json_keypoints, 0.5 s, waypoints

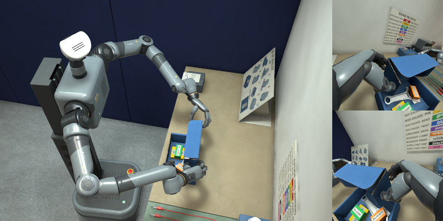R 604 -212 997, -7 78 -62, 99 13 5, 44, tips 16 18 123, 26 76 124, 6 80 124, -15 78 121. L 610 33 1002, -15 -77 -62, -97 23 -5, 51, tips 16 -14 124, 27 -82 125, 6 -81 125, -15 -79 121. Base. Camera 603 -1050 2406, -9 63 -77, 99 12 -2
{"right": {"points": [612.3, -305.3, 1072.0, 572.0, -215.8, 995.9, 635.4, -207.6, 998.8], "thumb": [16.2, 17.8, 123.0], "index": [26.2, 76.5, 124.2], "middle": [5.6, 80.2, 124.3], "ring": [-15.4, 77.9, 121.0]}, "left": {"points": [627.9, 126.2, 1075.9, 575.6, 41.6, 1000.0, 644.8, 25.4, 1003.7], "thumb": [16.0, -13.7, 123.6], "index": [26.7, -81.6, 125.1], "middle": [5.6, -81.2, 124.7], "ring": [-15.4, -78.7, 121.2]}, "base": [0.0, 0.0, 0.000]}

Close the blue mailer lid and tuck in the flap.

{"right": {"points": [602.7, -305.3, 1072.0, 571.7, -215.2, 995.5, 617.0, -208.9, 998.3], "thumb": [17.0, 24.1, 123.2], "index": [25.8, 70.4, 124.4], "middle": [5.6, 71.9, 124.1], "ring": [-14.6, 69.2, 121.0]}, "left": {"points": [581.9, 128.6, 1068.2, 564.3, 39.5, 988.0, 596.3, 31.6, 997.0], "thumb": [17.8, -34.2, 121.1], "index": [25.3, -66.0, 123.4], "middle": [5.6, -68.0, 122.8], "ring": [-14.2, -66.6, 121.2]}, "base": [0.1, 0.0, 0.000]}
